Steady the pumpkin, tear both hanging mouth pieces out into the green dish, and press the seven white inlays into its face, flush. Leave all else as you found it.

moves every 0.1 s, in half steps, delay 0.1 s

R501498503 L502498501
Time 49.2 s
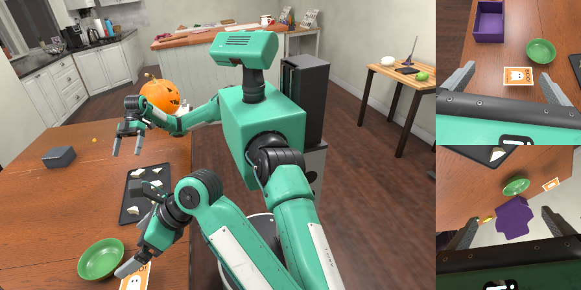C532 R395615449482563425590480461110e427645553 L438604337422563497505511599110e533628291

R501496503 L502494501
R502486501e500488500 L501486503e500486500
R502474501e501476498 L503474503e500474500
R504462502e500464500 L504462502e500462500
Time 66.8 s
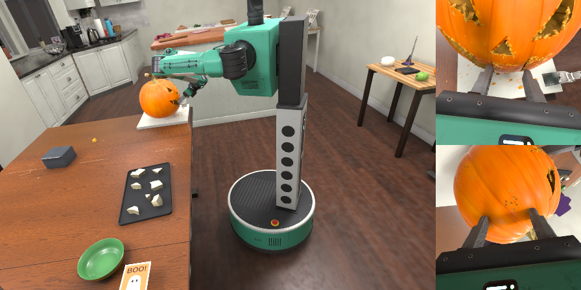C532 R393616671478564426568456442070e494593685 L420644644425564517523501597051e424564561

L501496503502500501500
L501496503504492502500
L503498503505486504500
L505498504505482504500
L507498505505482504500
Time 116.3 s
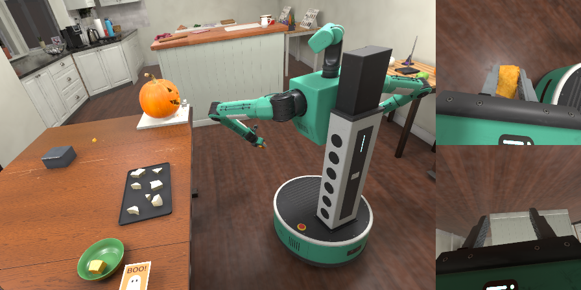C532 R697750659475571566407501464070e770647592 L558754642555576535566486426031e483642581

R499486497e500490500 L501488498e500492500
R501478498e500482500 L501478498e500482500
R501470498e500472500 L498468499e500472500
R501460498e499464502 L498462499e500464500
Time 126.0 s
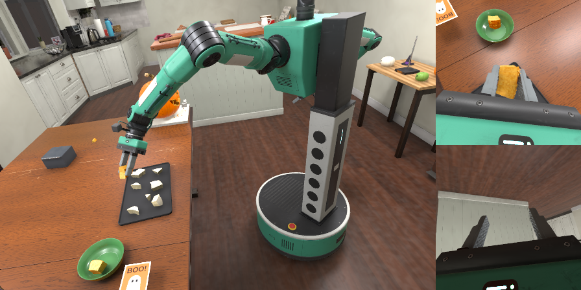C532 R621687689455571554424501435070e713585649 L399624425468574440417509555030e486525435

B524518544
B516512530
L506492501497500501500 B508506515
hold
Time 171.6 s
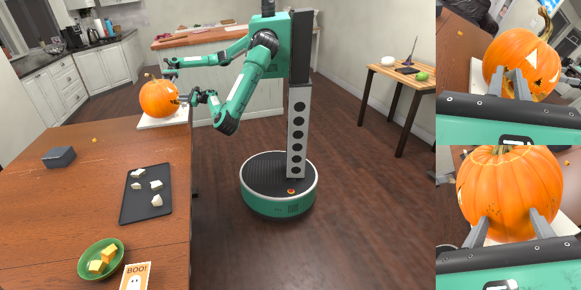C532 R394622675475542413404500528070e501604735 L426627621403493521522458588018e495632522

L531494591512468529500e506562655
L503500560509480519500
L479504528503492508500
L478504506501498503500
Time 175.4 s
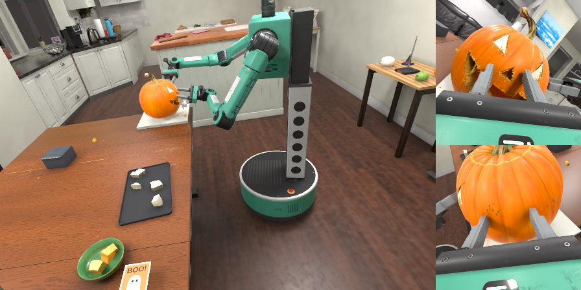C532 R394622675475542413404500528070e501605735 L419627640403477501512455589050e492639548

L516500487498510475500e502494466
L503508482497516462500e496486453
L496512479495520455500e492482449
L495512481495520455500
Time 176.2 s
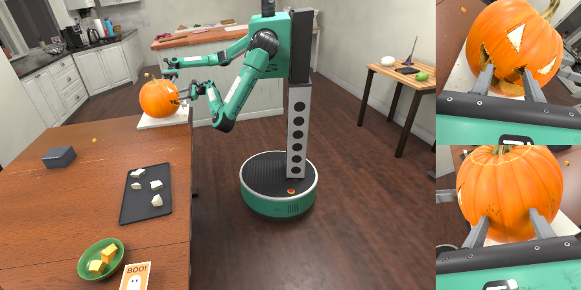C532 R394622675475542413404500528070e501605735 L421630635404520520509455589050e491634534

L487504499
L487502499
L489500500
L491500501
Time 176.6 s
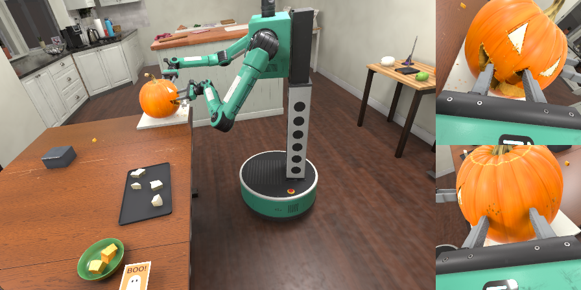C532 R394622675475542413404500528070e501605735 L419631635405522520509456589050e489634534

hold
L496500498
hold
hold
L518496493500500500540
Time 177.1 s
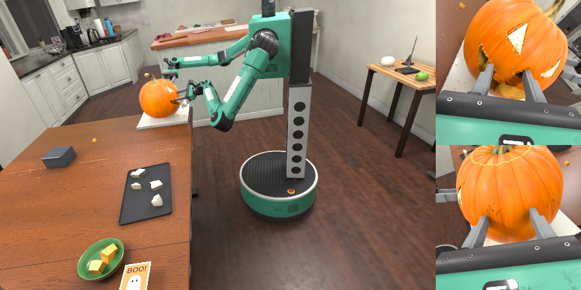C532 R394622675475542413404500528070e501605735 L418631635405522521509455589050e489633534

L539490490498502499540
L543480492490514493540
L532472496479530489532
L515468500470542485500
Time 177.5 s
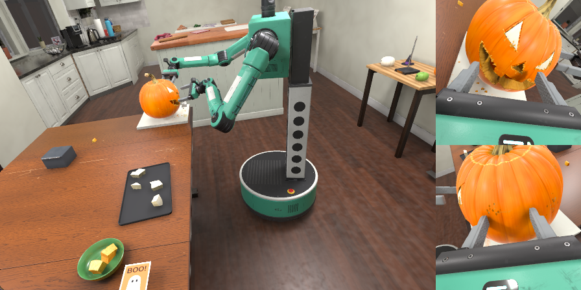C532 R394622675475542413404500528070e501605735 L424628634407526526514460590107e490633531

L505464504465548481500
L508452506460550481500
L517444505458550480500
L528438505457546479500
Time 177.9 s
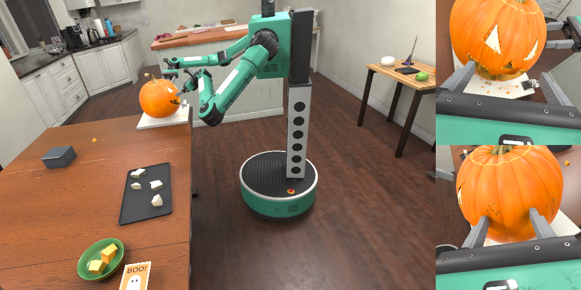C532 R394622675475542413404500528070e501605735 L426621635424547545542481589110e478616520

L537430505454542480500
L548424505450542481500
L557422505450540481500
L558424503451536481500
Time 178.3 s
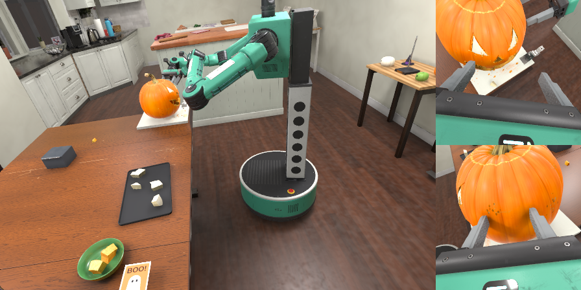C532 R394622675475542413404500528070e501605735 L434607636447572545566503575110e464593520

L555430499455532483500
L544446499464524487500
L533460499474516489500
L518480499487508495500
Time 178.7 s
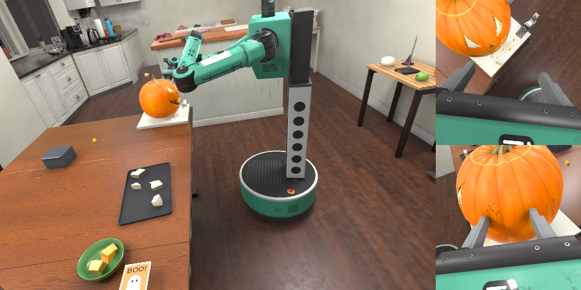C532 R394622675475542413404500528070e501605735 L444594636463588530581515557110e454574530

L505492498
hold
L502498496
L501502498499500502460
L496520498499496513460
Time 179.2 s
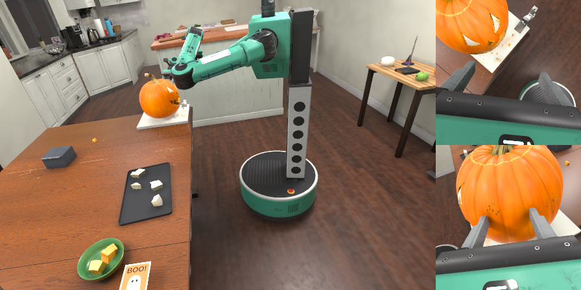C532 R394622675475542413404500528070e501605735 L445592636465589528582516554110e453571533

L490542498497492527460
L482574497495490543460
L474598495492490553474
L472612490492494549500
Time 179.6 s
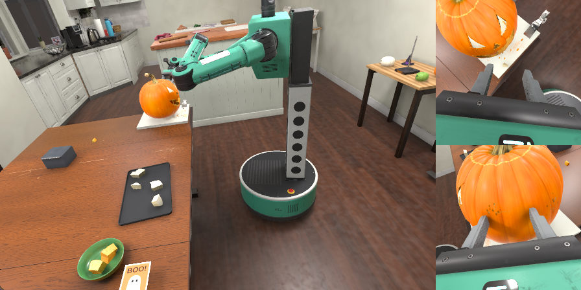C532 R394622675475542413404500528070e501605735 L442604636443579523573536558035e454577534

L471618486496498535500
L468624478503504514500
L467624471508510492500
L468614463510518467500
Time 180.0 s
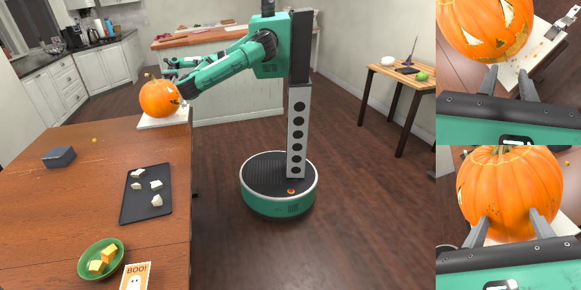C532 R394622675475542413404500528070e501605735 L436630633430567523565549557036e459588527

L473598462514526447500
L476580470515528444500
L477566482514524452500
L480552500508514471500
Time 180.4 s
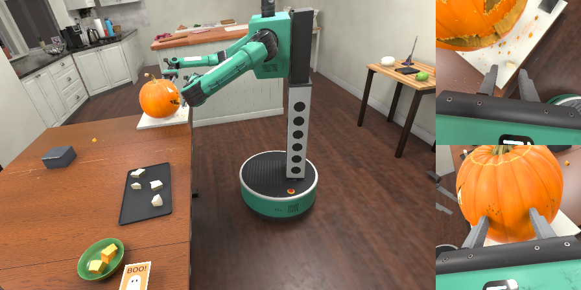C532 R394622675475542413404500528070e501605735 L431649627458583536585522548036e464587516

L484540513505506489500
L493524512
hold
L501498498500500500500
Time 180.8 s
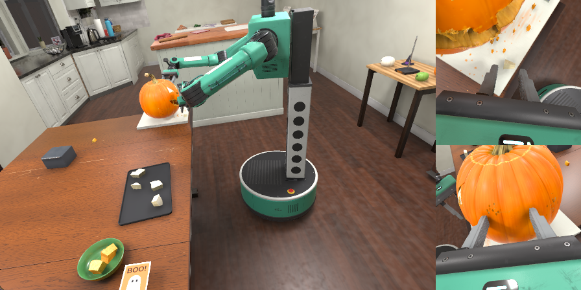C532 R394622675475542413404500528070e501605735 L428658629472586542590509543036e464588517

hold
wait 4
L502498501
hold
hold
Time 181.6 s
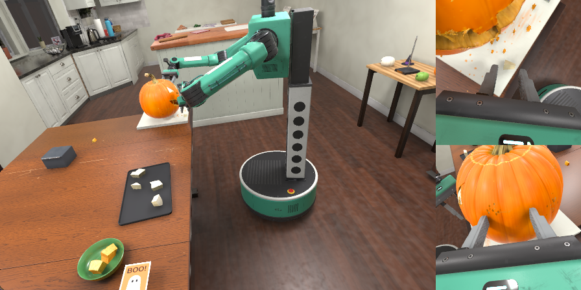C532 R394622675475542413404500528070e501605735 L428658629472586542590509543036e463588517

hold
L497514507
L496530516
L495534517500502500500
L494528515
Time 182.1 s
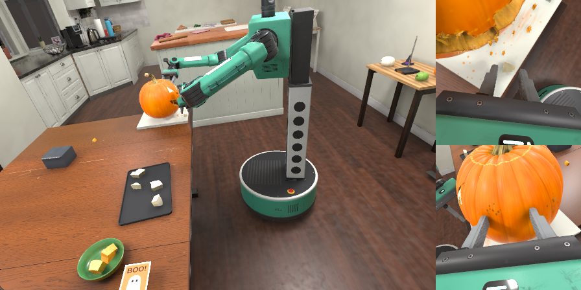C532 R394622675475542413404500528070e501605735 L427662631472586542590509542036e463591521

L495522511
L497516507
L499508502
hold
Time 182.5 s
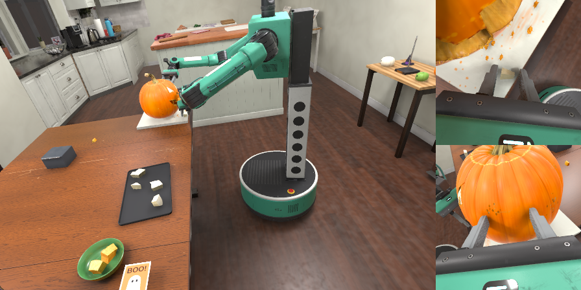C532 R394622675475542413404500528070e501605735 L426667634472586542590509542036e462593523

hold
hold
L501498498500500500497
hold
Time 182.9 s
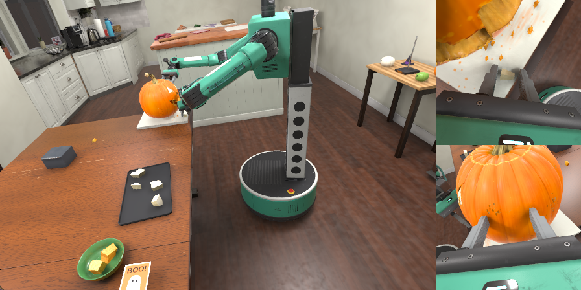C532 R394622675475542413404500528070e501605735 L426667634472586542590509542033e462593523

L500498500500500500497
hold
L501498498500500500497
hold
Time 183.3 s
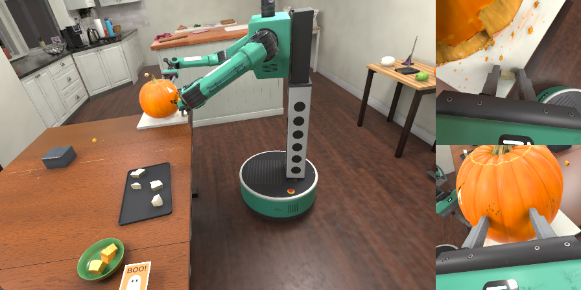C532 R394622675475542413404500528070e501605735 L426667634472586542590509542027e462593524

L503498499500500500497
hold
L501498498502500501497
L501498498
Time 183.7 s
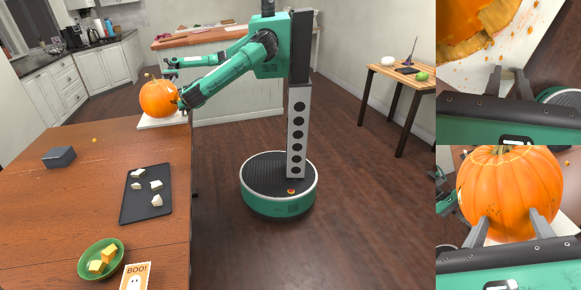C532 R394622675475542413404500528070e501605735 L426667634472586542590509542023e462593523

L501500498500500500500
hold
L503498499
hold
hold
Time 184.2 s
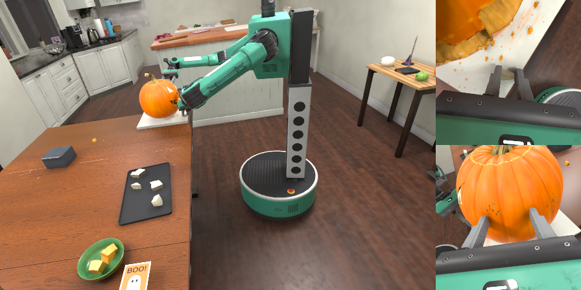C532 R394622675475542413404500528070e501605735 L426667634472586542590509542023e462593523

L499490491500488500500
L498484480500474500500
L498486469500456500500
L498492458500440500500
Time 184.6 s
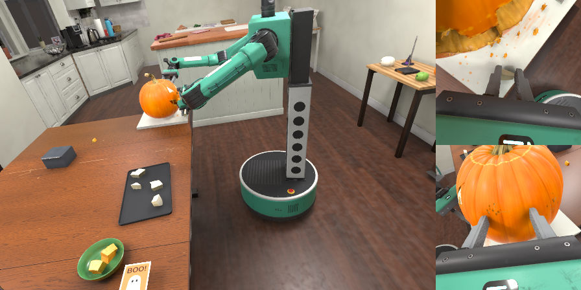C532 R394622675475542413404500528070e501605735 L425665631467586538584509553023e463593522

L498498454500432500500
L497502451500432500500
L497506455500438500500
L499506461500446500500
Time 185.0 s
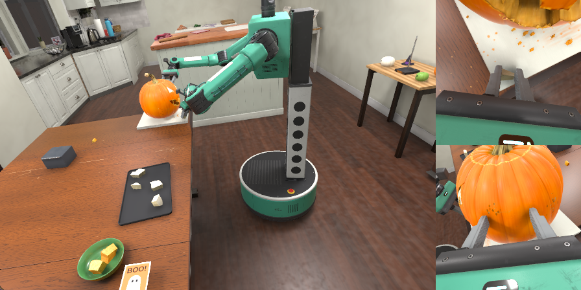C532 R394622675475542413404500528070e501605735 L424665622453586518549509587023e466599521

L501504477500466500500
hold
hold
hold
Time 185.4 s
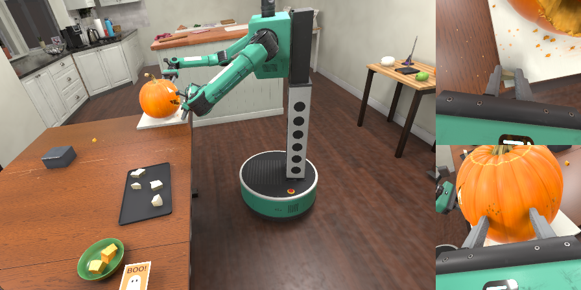C532 R394622675475542413404500528070e501605735 L424665618450586508531509595023e467602522

L502502496
L502504496
L502506496
hold
L503502499
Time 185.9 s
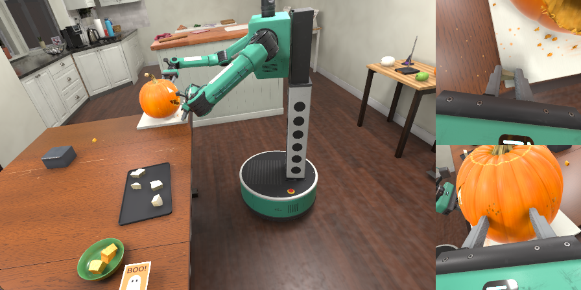C532 R394622675475542413404500528070e501605735 L424666617450586508531509595023e468603522

hold
hold
L503500499500500500509
hold
L501500498
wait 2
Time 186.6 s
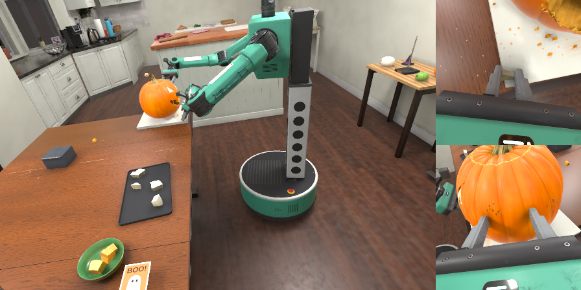C532 R394622675475542413404500528070e501605735 L424667617450586508531509595023e468603522

hold
hold
hold
L505482498
L512464498
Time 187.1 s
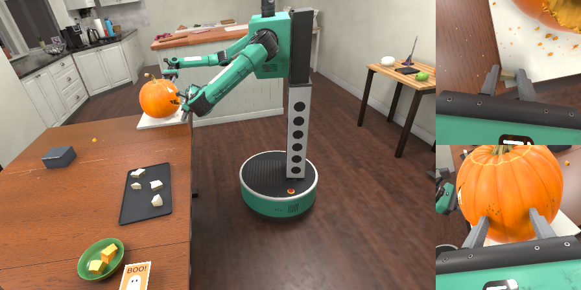C532 R394622675475542413404500528070e501605735 L424667617450586508531509595032e468602522

L517452496
L519450495501504503500
L517460492509520515500
L514474493517536527500
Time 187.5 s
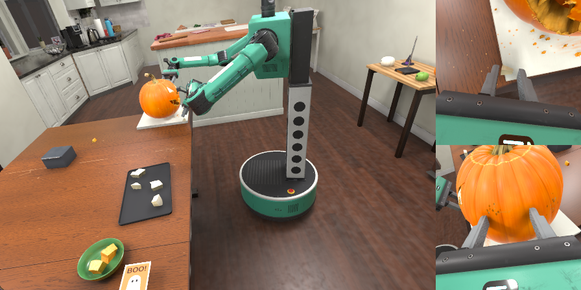C532 R394622675475542413404500528070e501605735 L427657617448585510533509594032e468599517

L512486488520546535500
L511490489520548539500
L512492488519548543500
L513492486518548545500
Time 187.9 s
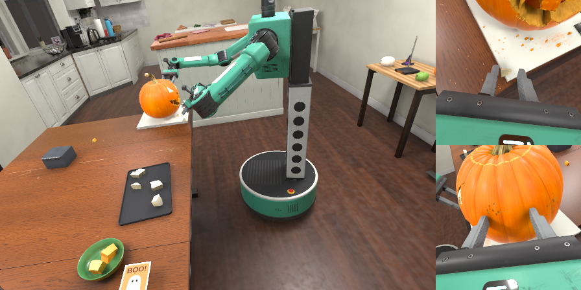C532 R394622675475542413404500528070e501605735 L429654615438570536557507582032e476598505

L510494482513548545500
L509498480508548547500
L505504478501550544500
L499508476490552539500
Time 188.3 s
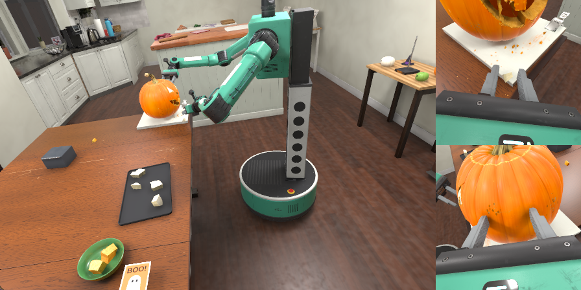C532 R394622675475542413404500528070e501605735 L431653613438544565577522559032e489598491

L492512477480552531500
L489516480475552524500
L487516486472552514500
L486516487470548509500
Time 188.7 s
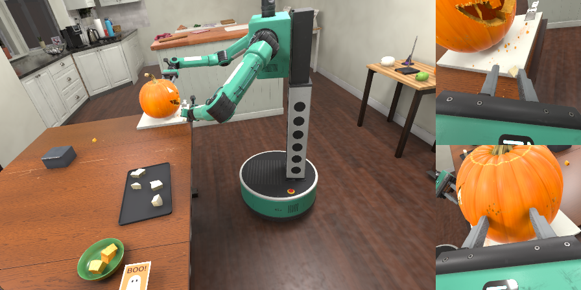C532 R394622675475542413404500528070e501605735 L430656608457540581586547523032e490594487

L485514489470546505500e431426534
L487518490469546502500e434438543
L487520499474536500500e444458546
L490522513483522499500e458486543
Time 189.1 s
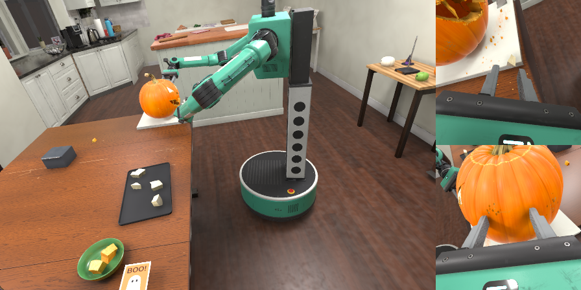C532 R394622675475542413404500528070e501605735 L427660606483556581584551482032e477579493

L497518516492510499500
L501508509
hold
hold
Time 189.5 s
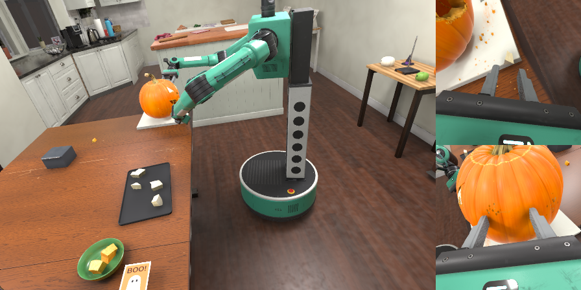C532 R394622675475542413404500528070e501605735 L426664608492563578581549469032e472577499

L500508511500498500495
L500518522
L500520526501500498500
L500516522
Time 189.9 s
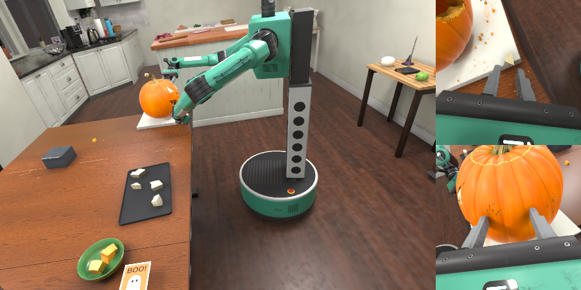C532 R394622675475542413404500528070e501605735 L425666611492563578582549469027e470580502

L500512515
L502510512
L499504506
hold
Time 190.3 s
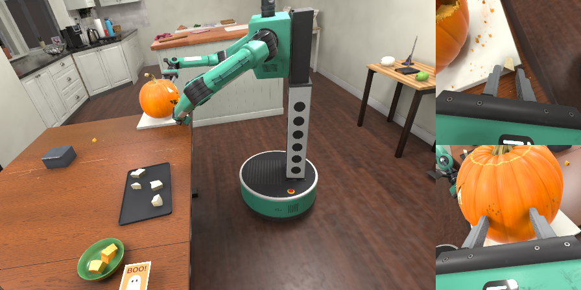C532 R394622675475542413404500528070e501605735 L425669614492562578582548469027e469582505

hold
hold
L503498499500498500497
L503498499500498500496
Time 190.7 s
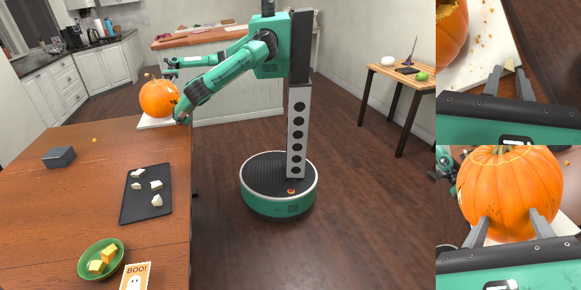C532 R394622675475542413404500528070e501605735 L425669614492562578582548470025e469582505

L501498498500500500497
hold
L502498501500500500497
hold
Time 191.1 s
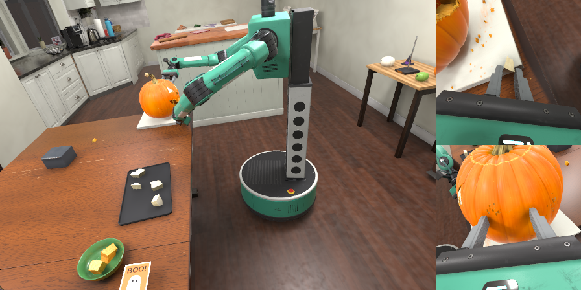C532 R394622675475542413404500528070e501605735 L425669614492562578582548470019e469581505

L503500499
hold
hold
hold
